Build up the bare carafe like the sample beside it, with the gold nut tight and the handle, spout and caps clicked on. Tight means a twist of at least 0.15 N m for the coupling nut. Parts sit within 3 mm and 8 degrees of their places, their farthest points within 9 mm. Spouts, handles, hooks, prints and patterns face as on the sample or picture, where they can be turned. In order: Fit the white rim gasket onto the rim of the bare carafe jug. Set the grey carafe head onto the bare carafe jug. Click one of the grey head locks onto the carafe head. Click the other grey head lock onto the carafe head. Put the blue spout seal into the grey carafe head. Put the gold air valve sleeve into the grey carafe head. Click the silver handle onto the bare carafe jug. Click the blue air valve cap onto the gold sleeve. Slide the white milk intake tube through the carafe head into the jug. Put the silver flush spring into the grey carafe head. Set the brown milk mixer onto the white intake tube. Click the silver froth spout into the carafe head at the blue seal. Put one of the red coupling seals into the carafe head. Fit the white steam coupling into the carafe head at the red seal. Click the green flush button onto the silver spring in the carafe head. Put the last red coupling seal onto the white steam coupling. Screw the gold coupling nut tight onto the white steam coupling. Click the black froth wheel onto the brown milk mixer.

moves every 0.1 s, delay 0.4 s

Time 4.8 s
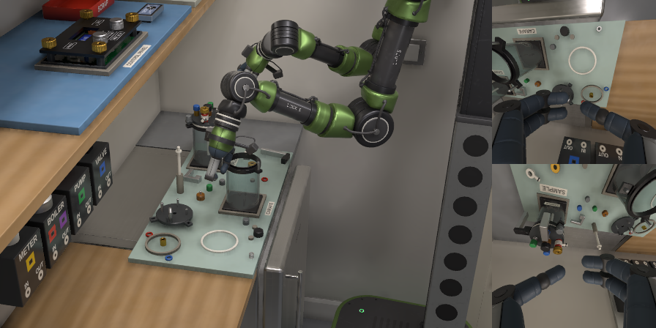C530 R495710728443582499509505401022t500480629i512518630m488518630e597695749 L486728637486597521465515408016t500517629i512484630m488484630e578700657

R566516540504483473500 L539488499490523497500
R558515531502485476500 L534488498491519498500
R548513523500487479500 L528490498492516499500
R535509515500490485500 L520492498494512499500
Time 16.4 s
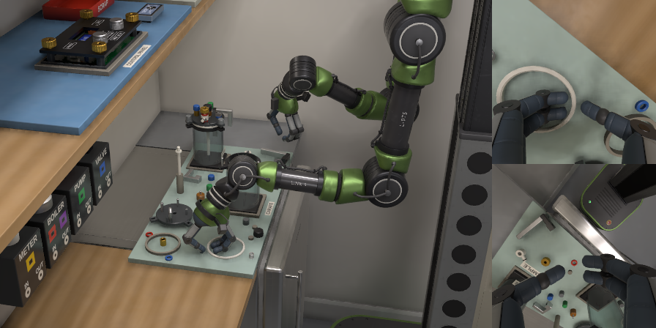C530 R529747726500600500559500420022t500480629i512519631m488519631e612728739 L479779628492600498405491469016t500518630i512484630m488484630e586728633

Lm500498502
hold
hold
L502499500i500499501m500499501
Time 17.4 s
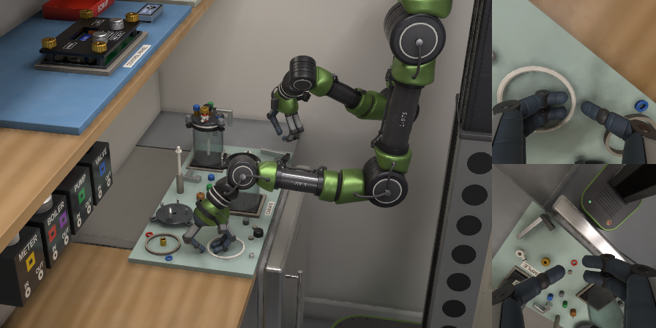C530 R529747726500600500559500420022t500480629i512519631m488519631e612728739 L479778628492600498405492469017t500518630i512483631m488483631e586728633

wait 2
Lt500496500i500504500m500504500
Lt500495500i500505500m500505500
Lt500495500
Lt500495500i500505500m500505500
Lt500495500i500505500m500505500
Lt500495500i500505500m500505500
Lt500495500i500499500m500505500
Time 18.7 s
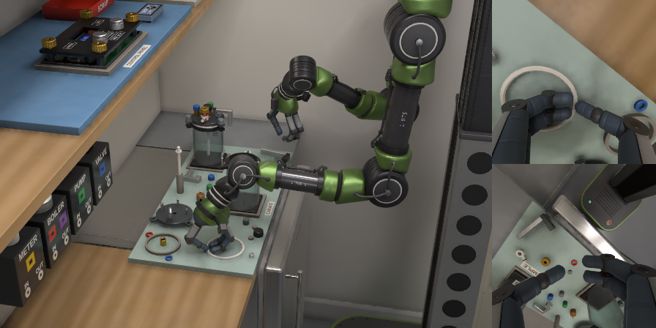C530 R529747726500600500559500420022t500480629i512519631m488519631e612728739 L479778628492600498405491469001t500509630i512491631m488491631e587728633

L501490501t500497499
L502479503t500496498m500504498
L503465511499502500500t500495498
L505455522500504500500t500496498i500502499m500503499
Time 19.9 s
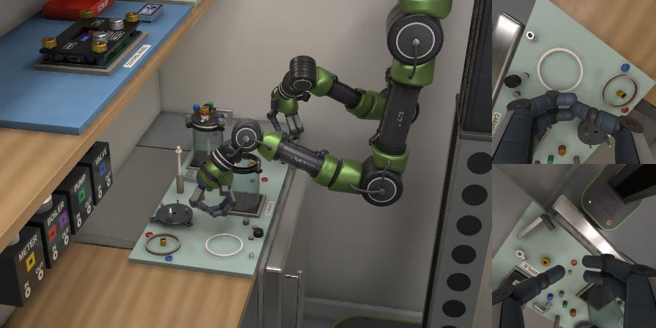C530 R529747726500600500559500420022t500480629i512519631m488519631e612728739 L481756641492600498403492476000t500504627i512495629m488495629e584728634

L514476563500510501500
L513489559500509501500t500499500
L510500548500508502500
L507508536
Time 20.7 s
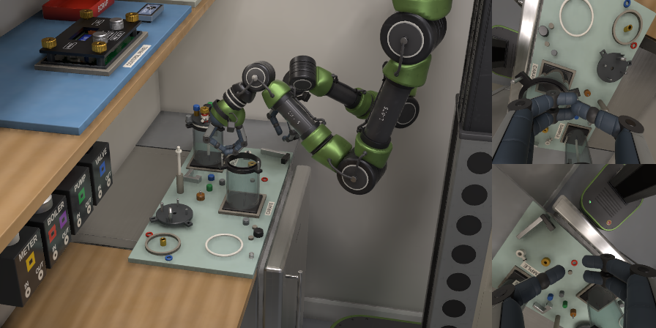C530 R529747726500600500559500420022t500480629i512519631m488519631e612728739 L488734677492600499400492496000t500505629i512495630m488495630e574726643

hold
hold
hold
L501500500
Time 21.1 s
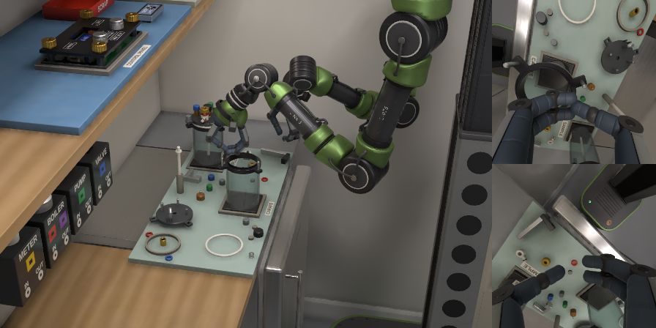C530 R529747726500600500559500420022t500480629i512519631m488519631e612728739 L489737683491600499400491499000t500505629i512495631m488495630e575726644

hold
hold
hold
hold
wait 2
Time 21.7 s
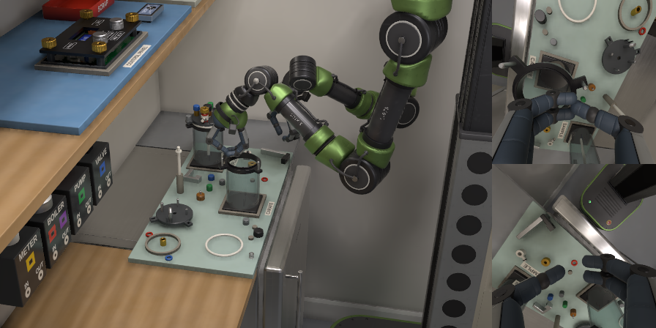C530 R529747726500600500559500420022t500480629i512519631m488519631e612728739 L489739683491600500400491499000t500505629i512495631m488495630e576726643

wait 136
L500492496
L499485490500499500500t500504500i500496500m500496500
L495486475500496500500t500510500i500491500m500491500
L492494460500493500500t500513501i500489500m500489500
L490510448500490500500
L489523442500490501500
L488534441500490501500
L488540442500490500500
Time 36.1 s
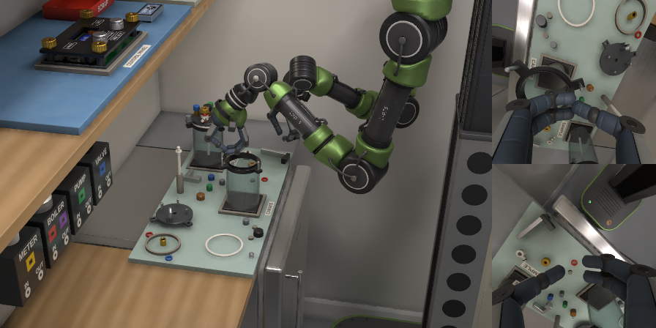C530 R529747726500600500559500420022t500480629i512519631m488519631e612728739 L489735680491600500400491498000t500508629i512492630m488492630e575726643

L489544444500490500500
L489545445500490500500
L489546447499491501500
L489545449499491501500
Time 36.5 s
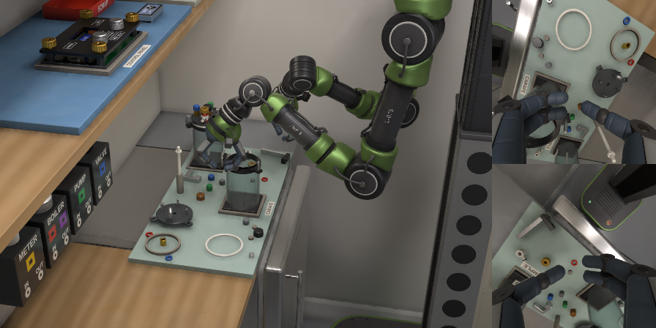C530 R529747726500600500559500420022t500480629i512519631m488519631e612728739 L485741663491600499401491487016t500518630i512484631m488484630e578727638

L491542456499493501500
L493539464500494500500
L496531477
L498523488
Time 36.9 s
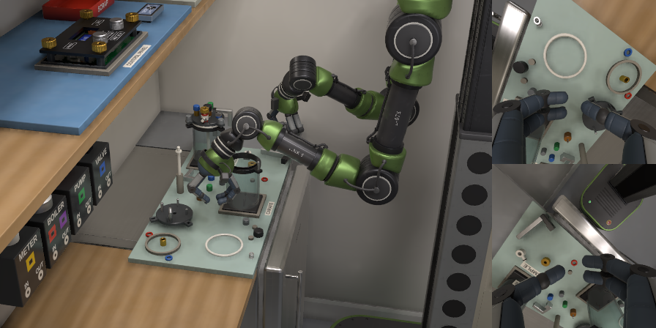C530 R529747726500600500559500420022t500480629i512519631m488519631e612728739 L481755645492600498403492476017t500518630i512484631m488484630e583728634

L500514496499499501500
L501508499
hold
L501501500
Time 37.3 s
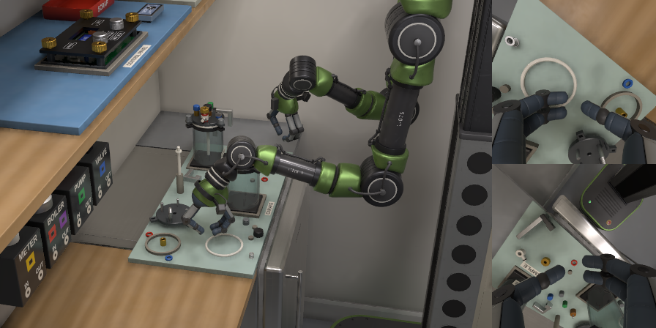C530 R529747726500600500559500420022t500480629i512519631m488519631e612728739 L478769632492600498405492470017t500518630i512484631m488484630e584728633

hold
hold
hold
L501505499
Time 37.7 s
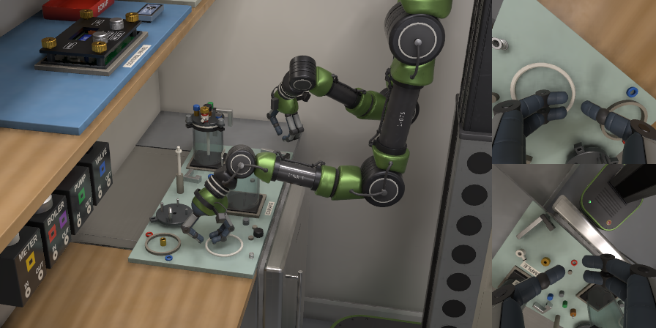C530 R529747726500600500559500420022t500480629i512519631m488519631e612728739 L478773631492600497405491469017t500518630i512484631m488484630e585728633

L501511499
L501515499
L501514500
L501509500
hold
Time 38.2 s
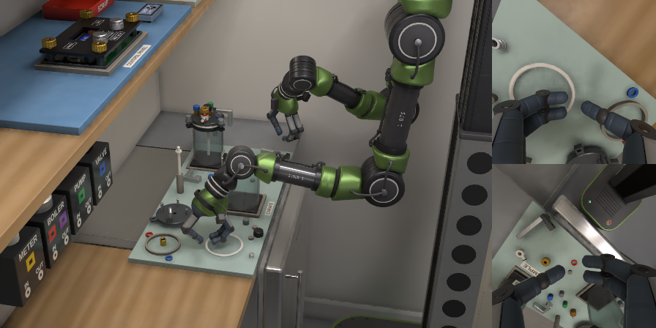C530 R529747726500600500559500420022t500480629i512519631m488519631e612728739 L478774631492600497405491469017t500518630i512484631m488484630e585728633

hold
hold
Lt500495500i500504500m500504500
Li500505500m500505500
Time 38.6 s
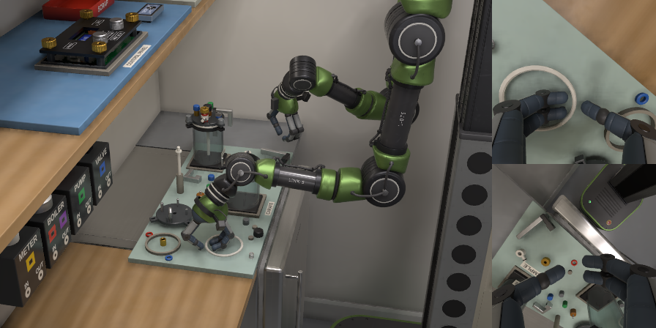C530 R529747726500600500559500420022t500480629i512519631m488519631e612728739 L478778630492600497405491469017t500518630i512484631m488484630e585728633

Lt500494500i500505500
Lt500494500i500505500m500505500
Lt500494500i500505500m500505500
Lt500494500i500505500m500505500
Lt500497500i500505500m500505500
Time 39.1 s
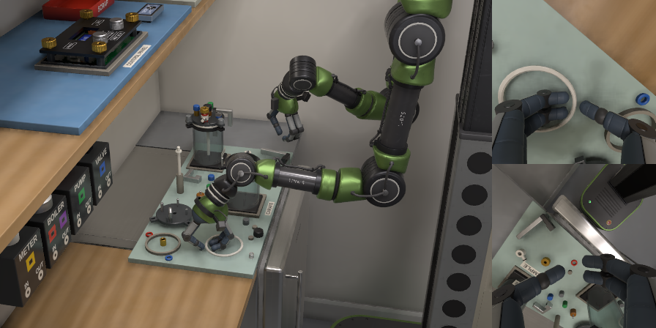C530 R529747726500600500559500420022t500480629i512519631m488519631e612728739 L478778630492600497405491469011t500515630i512486631m488486631e585728633

Lt500497497i500502498m500502498
Lt500494495i500504497m500504497
Lt500492493i500506495m500506495
Lt500494496m500505497
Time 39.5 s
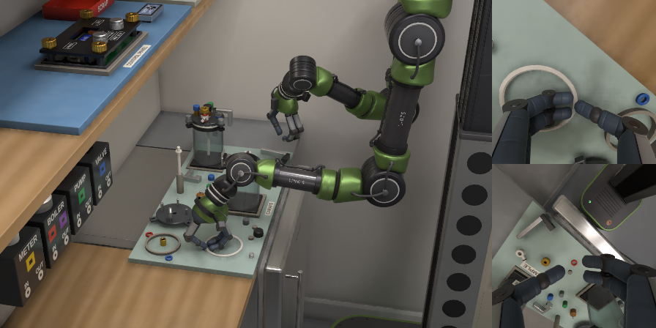C530 R529747726500600500559500420022t500480629i512519631m488519631e612728739 L478778630492600497405491469001t500509630i512491631m488491631e585728633

Lt500493496m500506496
hold
Li500507496
L500499500
L500493500
L501484501
L502472506501501500500
L504460514501502500500
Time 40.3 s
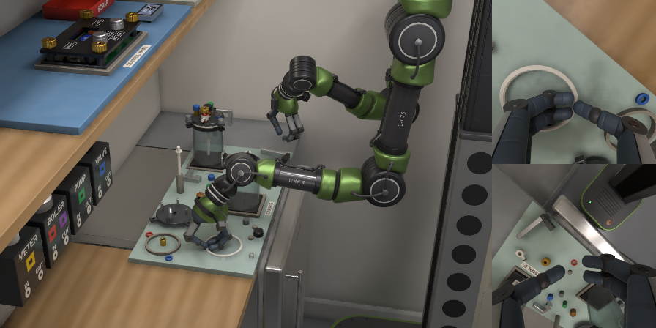C530 R529747726500600500559500420022t500480629i512519631m488519631e612728739 L478778630492600497405491469000t500508629i512491631m488492630e585728633

L506450525501504500500
L509444534500506499500
L511442541500508499500
L513443545501509498500
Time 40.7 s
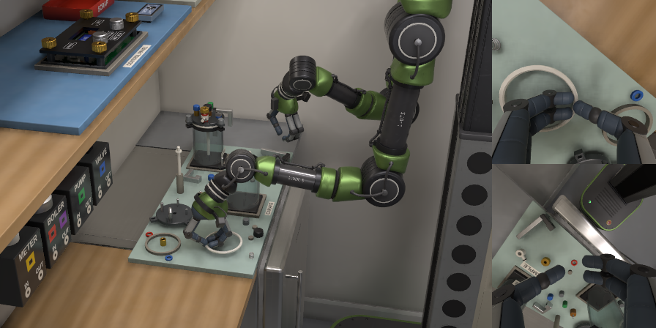C530 R529747726500600500559500420022t500480629i512519631m488519631e612728739 L478774631492600497405491469000t500508629i512491631m488492630e585728633

L514445548501509498500
L514447550501509498500
L515453554501510499500
L516460559501510500500
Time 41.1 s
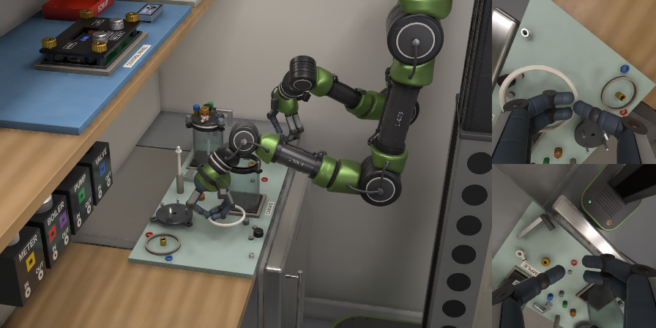C530 R529747726500600500559500420022t500480629i512519631m488519631e612728739 L480758640492600498404491474000t500508629i512491631m488492630e583728634

L516472562501511500500
L514484561500510501500
L512496553499509501500
L509505542499506501500
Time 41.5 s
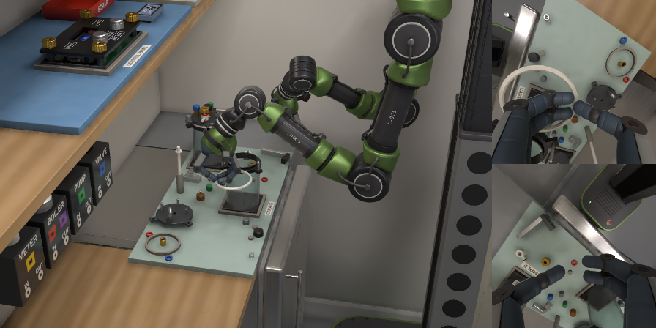C530 R529747726500600500559500420022t500480629i512519631m488519631e612728739 L484740656493600499401493484000t500508629i512491631m488492630e578727637

L506510528500504501500
L504512515
L502511506
L502509501
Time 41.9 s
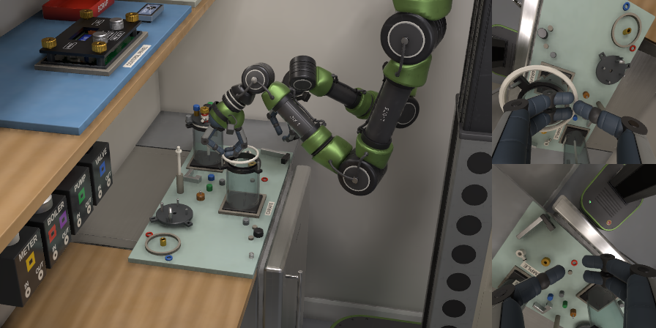C530 R529747726500600500559500420022t500480629i512519631m488519631e612728739 L488734676492600500400492496000t500508629i512491631m488492630e574726643

L501505500
L501503500
hold
hold
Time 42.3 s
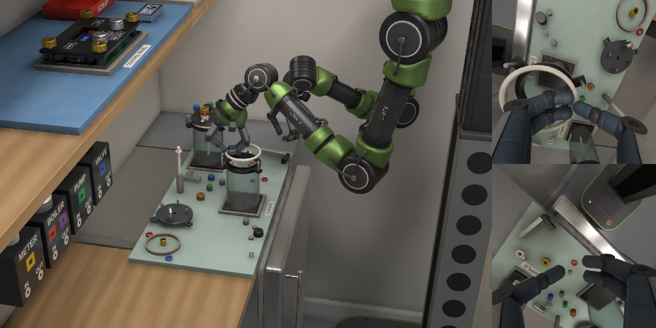C530 R529747726500600500559500420022t500480629i512519631m488519631e612728739 L489737683491600500400491499000t500508629i512491631m488492630e575726644

hold
Lt500494497m500507495
hold
hold
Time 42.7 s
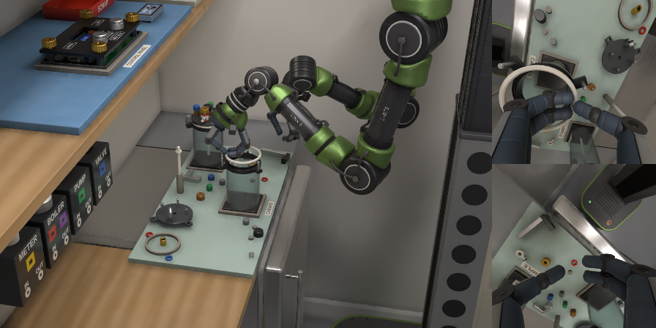C530 R529747726500600500559500420022t500480629i512519631m488519631e612728739 L489739683491600500400491499000t500508629i512491631m488492630e576726643

hold
Lt500495497i500503499m500502501
L500502499t500495497m500502501
L500504499500500501500t500495497i500503499
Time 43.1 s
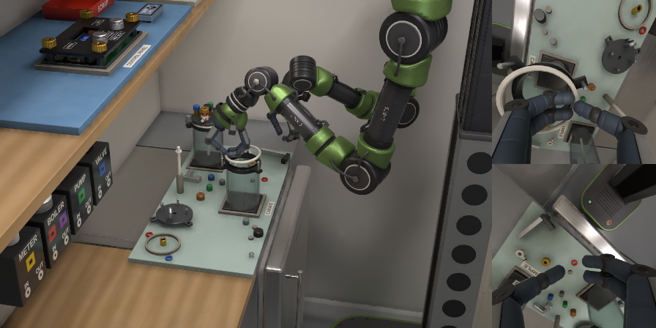C530 R529747726500600500559500420022t500480629i512519631m488519631e612728739 L489739683491600500400491499000t500508629i512492630m488492630e576726643

L500506499t500495497m500503499
L501507499t500495497
L501506500500500501500
L501506500i500503499m500503499
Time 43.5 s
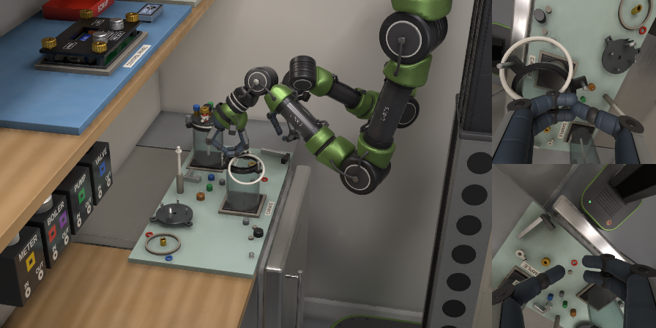C530 R529747726500600500559500420022t500480629i512519631m488519631e612728739 L489739683491600500400491499000t500504627i512496629m488496628e576726643

Lt500499500i500500501m500500501
Lt500501501m500499502
Lt500500501
Lt500499500
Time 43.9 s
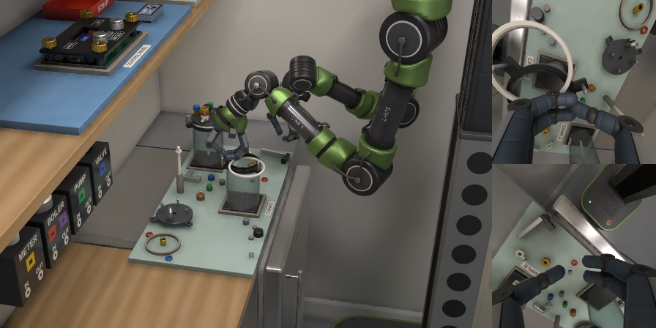C530 R529747726500600500559500420022t500480629i512519631m488519631e612728739 L489741683490600500400490499000t500503627i512496629m488496628e577727642

hold
hold
hold
hold
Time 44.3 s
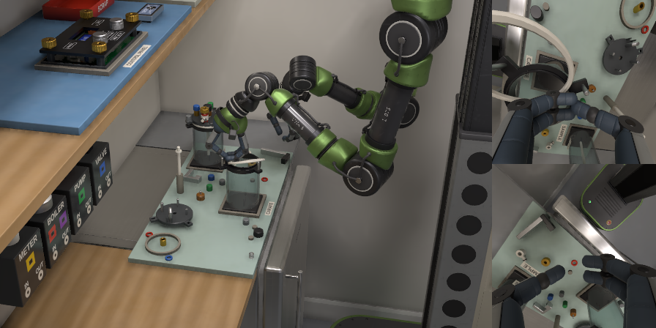C530 R529747726500600500559500420022t500480629i512519631m488519631e612728739 L489742683490599500401490499000t500505629i512495630m488495630e578727642

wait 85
Rt500495506i500505505m500505505
Rt500478515i500521514m500521514
Rt500459517i500541517m500541517
Rt500453510i500547511m500547511
Ri500532503m500532503
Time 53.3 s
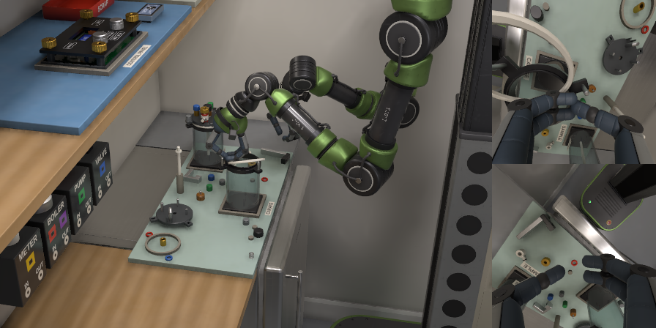C530 R529747726500600500559500420022t500480629i512519631m488519631e612728739 L489742683490599500401490499000t500505629i512495630m488495630e578727642

Rt500481498i500519498m500519498
Rt500493499
hold
hold
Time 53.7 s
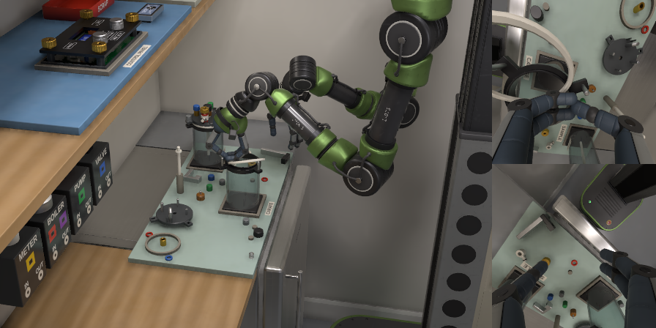C530 R529747726500600500559500420094t500444647i512555649m488555649e612728739 L489742683490599500401490499000t500505629i512495630m488495630e578727642

R501498498499504503500t500502500i500499500m500499500
R501497495497508506500t500510500i500490500m500490500
R501497491494516511500t500512500i500488500m500488500
R501498487492522515500t500511500i500489500m500489500
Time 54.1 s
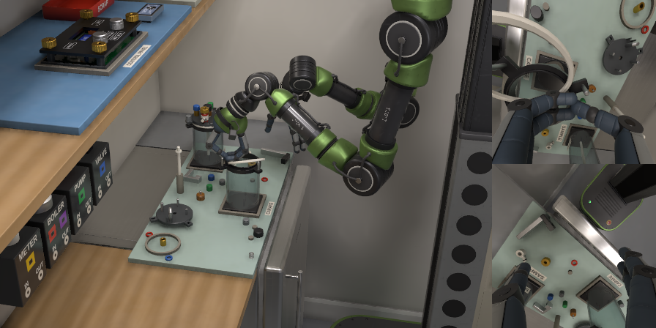C530 R529747726500600500559500420126t500425646i512573647m488573647e612728739 L489742683490599500401490499000t500505629i512495630m488495630e578727642

R501499484489528518500t500511499i500490499m500490499
R500499483486530519500t500511500i500489500m500489500
R500499482484531519500t500511500i500489500m500489500
R500499482482530518500t500512500i500488500m500488500
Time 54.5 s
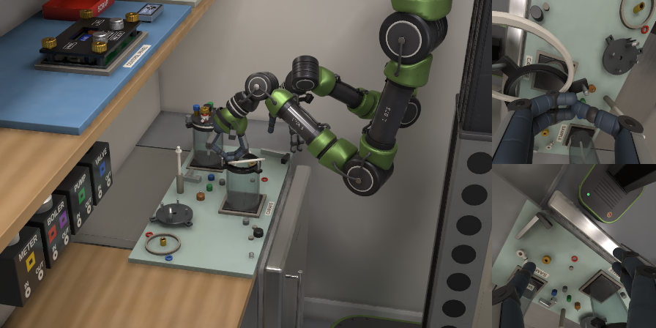C530 R529746724492600497550501414111t500435646i512563647m488563647e614729740 L489742683490599500401490499000t500505629i512495630m488495630e578727642

R500499481480530517500t500511500i500489500m500489500
R500498480478529516500t500511500i500489500m500489500
R500497479477528515500t500511500i500488500m500488500
R500496479476527514500t500512500i500488500m500488500
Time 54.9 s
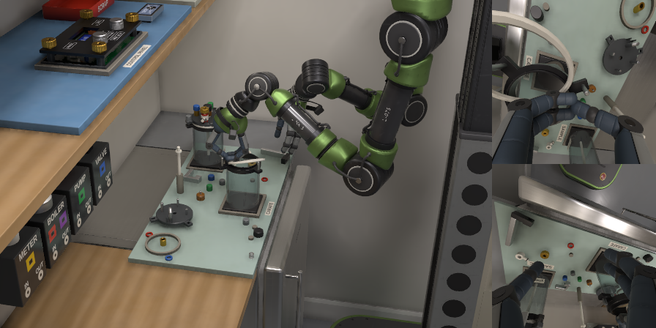C530 R528746718469594488520494402087t500447646i512551647m488551647e619728742 L489742683490599500401490499000t500505629i512495630m488495630e578727642

R500496479474526513500t500512500i500488500m500488500
R500495479472526512500t500512500i500488500m500488500
R501495478470524511500t500513500i500488500m500488500
R501494477469523511500t500512500i500488500m500488500
